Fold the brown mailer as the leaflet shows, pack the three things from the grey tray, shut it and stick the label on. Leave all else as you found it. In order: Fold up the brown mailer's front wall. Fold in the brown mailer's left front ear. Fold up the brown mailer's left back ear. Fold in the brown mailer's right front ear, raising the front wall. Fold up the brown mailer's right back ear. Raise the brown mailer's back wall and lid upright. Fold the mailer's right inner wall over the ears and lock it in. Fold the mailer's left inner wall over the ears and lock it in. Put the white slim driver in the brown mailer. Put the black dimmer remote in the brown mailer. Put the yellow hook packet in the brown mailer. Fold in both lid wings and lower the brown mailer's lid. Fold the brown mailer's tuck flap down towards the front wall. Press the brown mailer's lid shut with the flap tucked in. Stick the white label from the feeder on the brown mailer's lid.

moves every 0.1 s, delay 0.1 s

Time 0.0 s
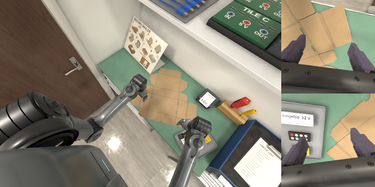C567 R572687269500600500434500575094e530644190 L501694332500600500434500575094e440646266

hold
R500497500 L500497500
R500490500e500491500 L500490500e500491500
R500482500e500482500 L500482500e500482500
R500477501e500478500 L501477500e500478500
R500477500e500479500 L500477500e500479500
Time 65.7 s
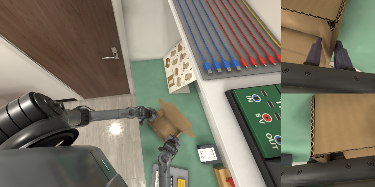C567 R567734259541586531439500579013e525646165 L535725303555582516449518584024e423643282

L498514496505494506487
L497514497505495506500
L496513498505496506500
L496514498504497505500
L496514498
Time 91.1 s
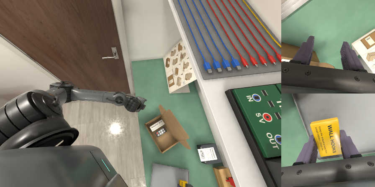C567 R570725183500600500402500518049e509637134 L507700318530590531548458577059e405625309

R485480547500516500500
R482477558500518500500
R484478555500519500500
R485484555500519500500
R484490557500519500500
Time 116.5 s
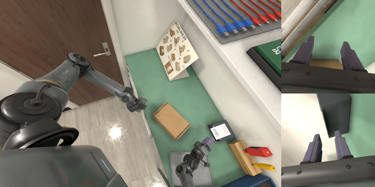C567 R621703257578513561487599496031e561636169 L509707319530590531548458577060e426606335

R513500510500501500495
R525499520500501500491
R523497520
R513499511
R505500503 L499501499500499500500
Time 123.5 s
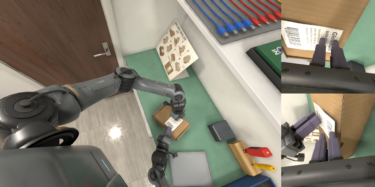C567 R551698275542548577473588460008e558637162 L569702290525594477575496566016e483610318

R521499519487499503500
R528506524
R520510516499500501500e506497512
R508510506
R501509500
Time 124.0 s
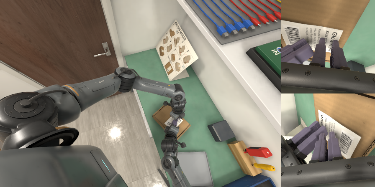C567 R562699284539562569470579446008e566633168 L569702290525594477575496566016e483610318

R498508497
R491507491
R483507484
R476508478
R477508479
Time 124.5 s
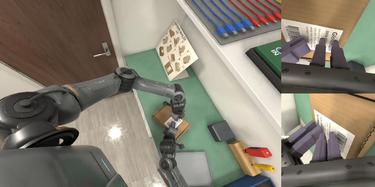C567 R559701282539560569471580447006e564634167 L569702290525594477575496566016e483610318

R485508486 L498509498
R492509493 L497506498
R496509496 L492506493
R497509497 L486506487
L481507483
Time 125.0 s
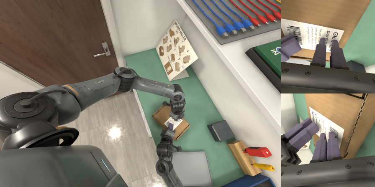C567 R556701279539560570471580448006e563634166 L568702289526594478574495567015e482610318

R497508498 L480506483e489504505
R498502498 L488501489
R497495495499499501516 L492493497499501501510
R493488481 L485481507
R490482467500500500528 L473473514499500501517
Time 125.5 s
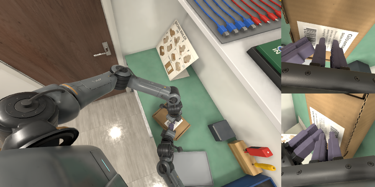C567 R555700278538561569470579446008e564634165 L562700285526594477575495566016e478611322

R487483460 L462477516
R486484458500500500522e504491472 L458483516500500500526
R487483458e503490473 L456488516
R488484462 L455490515499500500534
R493490476 L454491515
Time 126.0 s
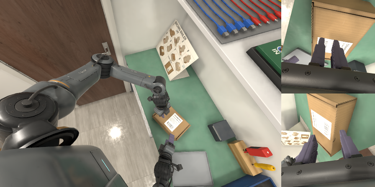C567 R548689255538562569470579446050e566629150 L540688294526594477575495566025e457606334

L458492515
L475496510
L492499502
hold
hold
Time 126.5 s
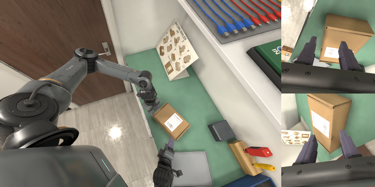C567 R547688252538561569470579446050e566628146 L526686299526594477575496566050e440602339

R499501500 L500501501
hold
hold
R500501501 L500501501
hold
hold
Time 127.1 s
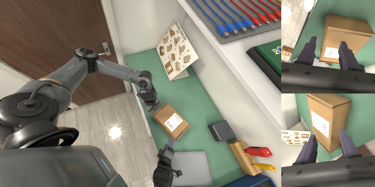C567 R547688251538561569470579446050e566628146 L526686299526594477575496566050e440602339

hold
hold
hold
hold
hold
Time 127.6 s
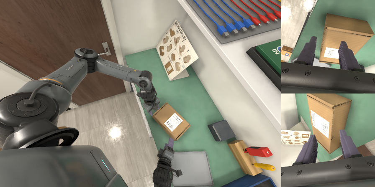C567 R547688252538561569470579446050e566628146 L526686299526594477575496566050e440602339

hold
hold
hold
hold
hold
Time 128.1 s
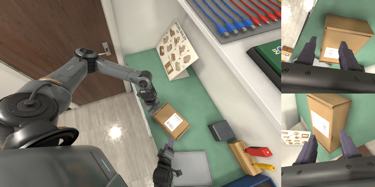C567 R547688252538561569470579446050e566628146 L526686299526594477575496566050e440602339

done
